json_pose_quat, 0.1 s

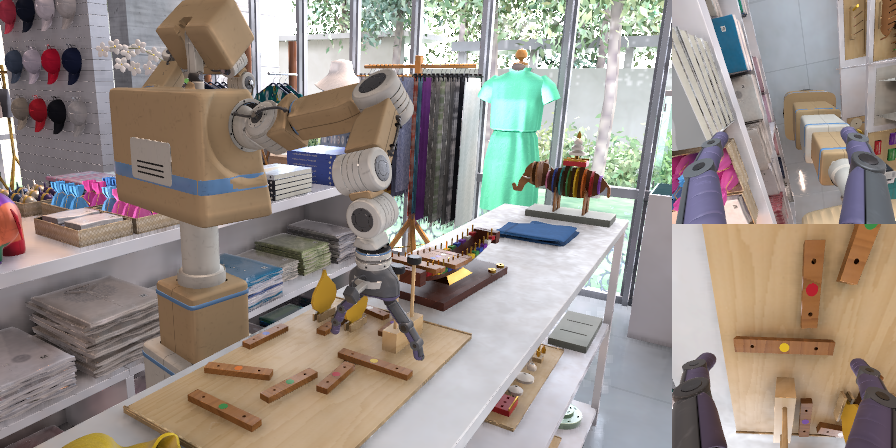R -71 -663 55, 8 1 -100, -17 99 0, 126, tips 0 -84 140, 0 84 141. L 332 239 255, 0 0 -100, 0 -100 0, 126, tips 0 75 146, 0 -74 147. Base. Camera -756 -1220 498, 70 67 -25, 69 -72 1
{"right": {"position": [-0.071, -0.663, 0.055], "rotation": [0.041, -0.084, 0.996, 0.003], "gripper": 0.126, "thumb": [0.000, -0.084, 0.140], "index": [0.000, 0.084, 0.141]}, "left": {"position": [0.332, 0.239, 0.255], "rotation": [0.000, -1.000, -0.001, 0.001], "gripper": 0.126, "thumb": [0.000, 0.075, 0.146], "index": [0.000, -0.074, 0.147]}, "base": [0.000, 0.000, 0.000]}

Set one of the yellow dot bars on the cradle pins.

{"right": {"position": [-0.072, -0.663, 0.047], "thumb": [0.000, -0.087, 0.139], "index": [0.000, 0.086, 0.140]}}
